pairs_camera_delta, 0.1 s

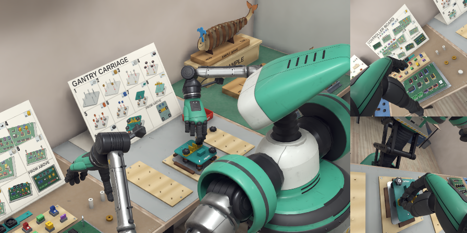R 83 71 2015, 0 85 53, 19 52 -83, 4, tips 15 37 124, 23 56 126, 6 57 125, -10 40 66, -21 39 60. L -205 181 1497, 1 85 53, 73 36 -58, 96, tips 15 12 123, 21 -106 124, 4 -106 125, -13 -107 122, -28 -104 102. Base. Camera 2065, -1 -85 -53

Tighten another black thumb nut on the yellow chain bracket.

R: position x=+0 y=-1 z=+0 rotation rx=+0.6 ry=-13.3 rz=-9.3 grip=+1 thumb thumb_x=+0 thumb_y=+0 thumb_z=+0 middle middle_x=+0 middle_y=+0 middle_z=+0 ring ring_x=+0 ring_y=+0 ring_z=+1 little little_x=+1 little_y=+0 little_z=-1 | L: position x=+0 y=+0 z=+0 | base forward=+0 left=+0 turn_left=+0.0
